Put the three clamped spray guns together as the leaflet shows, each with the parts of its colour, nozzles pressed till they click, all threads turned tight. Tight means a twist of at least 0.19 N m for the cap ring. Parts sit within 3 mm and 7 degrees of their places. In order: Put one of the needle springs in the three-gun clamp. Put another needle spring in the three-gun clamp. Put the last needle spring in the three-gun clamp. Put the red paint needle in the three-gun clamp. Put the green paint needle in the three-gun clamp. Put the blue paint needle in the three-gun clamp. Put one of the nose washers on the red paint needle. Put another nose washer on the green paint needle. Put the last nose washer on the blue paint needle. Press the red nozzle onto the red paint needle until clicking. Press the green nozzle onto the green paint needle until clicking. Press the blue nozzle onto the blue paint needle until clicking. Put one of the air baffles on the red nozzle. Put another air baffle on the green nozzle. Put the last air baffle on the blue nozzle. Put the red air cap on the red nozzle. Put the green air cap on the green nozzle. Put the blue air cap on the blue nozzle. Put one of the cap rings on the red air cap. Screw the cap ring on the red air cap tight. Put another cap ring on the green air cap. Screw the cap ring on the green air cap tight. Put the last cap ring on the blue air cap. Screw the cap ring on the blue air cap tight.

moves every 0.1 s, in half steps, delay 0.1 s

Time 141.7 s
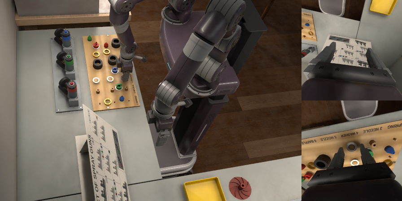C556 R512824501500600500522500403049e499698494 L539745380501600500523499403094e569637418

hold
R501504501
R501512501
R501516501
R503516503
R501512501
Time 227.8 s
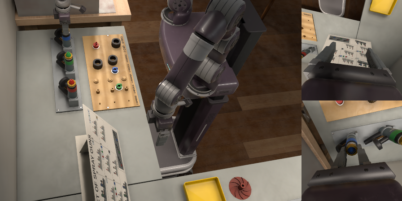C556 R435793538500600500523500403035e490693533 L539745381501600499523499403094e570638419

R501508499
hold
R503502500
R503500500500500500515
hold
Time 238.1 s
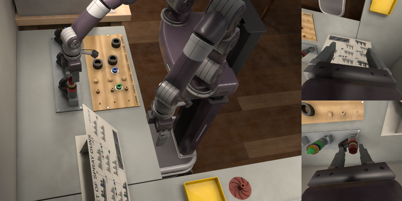C556 R459782463499600500530500405045e506679493 L539745380501600500523499403094e570638419

R589522545500516500500
R589532545500516497500
R588540543500516497500
R584544542501516499500
R582550540501516499500
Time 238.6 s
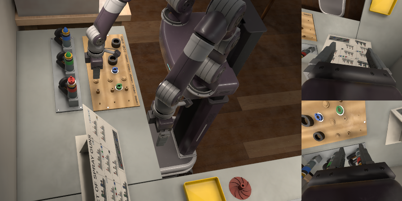C556 R482790474500600500516500401045e514674496 L539745380501600500523499403094e570638419

R578554539500516500500
R573562536500516500500
R567568533500516500500
R554572528500516500500
R542570521500516500500e497558491 Le499500499
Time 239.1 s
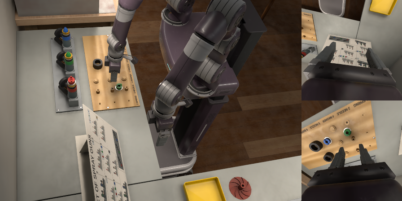C556 R502807484500600500501500400045e515683493 L540745380501600500523499403094e570638419

R527558513500516500500e503554500 Le500500497
R513544507500516500500e506542503 Le500498500
R504526504499512501500e503526503
R503512503e504514504 Le501500501
R501504501e503506503
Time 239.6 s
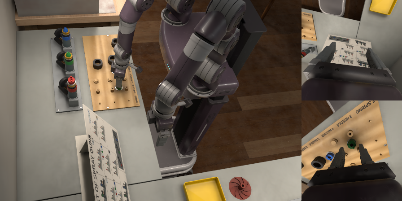C556 R506819486500600500488500401045e516693494 L539745380501600500523499403094e570638419

Re500500500
hold
hold
R501512501
R503524503e500526503 Le500498500
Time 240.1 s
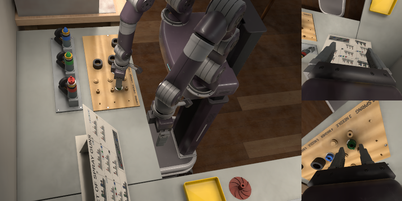C556 R506821486500600500488500401045e516694493 L539745380501600500523499403094e570638419

R500530503e505534506 Le499498499
R500532503e505536506 Le497498500
R501528501e504530504
R501520501e504522504 Le504504504
R501510501
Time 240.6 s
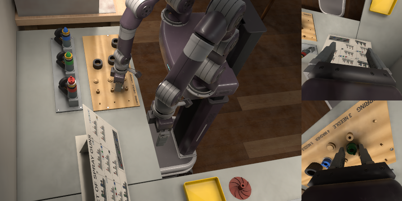C556 R506829486500600500488500401045e517703494 L539745380501600499523499403094e570638419

hold
hold
R500498500499500499479
hold
R501498501500500500500
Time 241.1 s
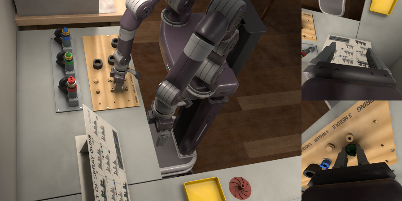C556 R506829486500600500488500401029e517703495 L539745380501600500523499403094e570638419

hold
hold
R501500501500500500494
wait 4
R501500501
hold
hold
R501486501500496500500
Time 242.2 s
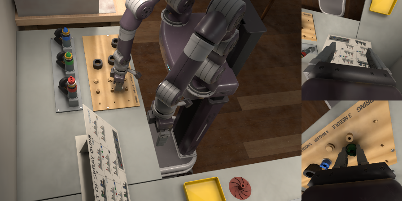C556 R506829486500600500488500401029e517703494 L539745380501600500523499403094e570638419

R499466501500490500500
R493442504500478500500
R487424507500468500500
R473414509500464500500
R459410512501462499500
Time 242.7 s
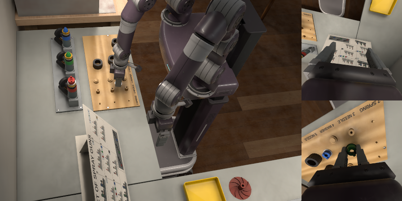C556 R504816487500600499506499400030e519689499 L539745380501600500523499403094e570638419

R446412513501462499500
R437420515501462499500
R427428519500462500500
R422436519501462501500
R415442520501462501500
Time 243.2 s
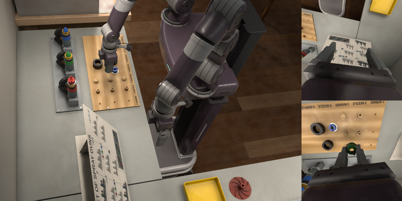C556 R487795490500600499540499409029e518676507 L539745380501600500523499403094e570638419

R412448520501462501500
R407454521501462501500
R407460521501462501500
R406470523500462500500
R405480521499462501500
